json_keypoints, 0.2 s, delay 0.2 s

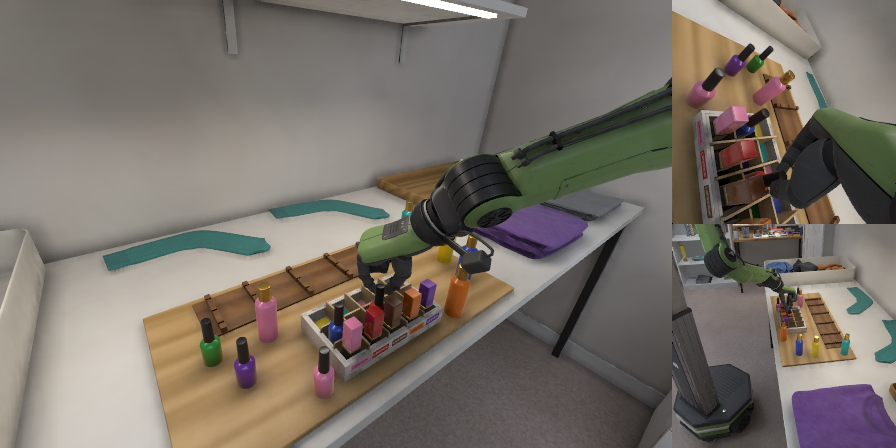R 308 -426 102, -3 -28 -96, 99 -11 0, 3, tips 15 33 124, 16 57 125, 7 45 62, -11 43 56. Base. Camera 343 -13 418, 9 -89 -45, -99 -11 3
{"arm": {"points": [311.9, -392.5, 217.4, 296.6, -424.5, 102.1, 319.4, -427.1, 102.1], "thumb": [15.4, 33.2, 124.1], "index": [15.9, 57.1, 125.4], "middle": [6.8, 45.3, 62.4], "ring": [-10.8, 43.2, 55.9]}, "base": [0.0, 0.0, 0.000]}

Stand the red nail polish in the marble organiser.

{"arm": {"points": [311.7, -392.6, 216.1, 295.8, -424.5, 100.8, 319.7, -427.2, 100.8], "thumb": [15.4, 31.2, 124.1], "index": [15.9, 58.4, 125.5], "middle": [6.8, 45.2, 62.3], "ring": [-10.8, 43.3, 55.9]}}
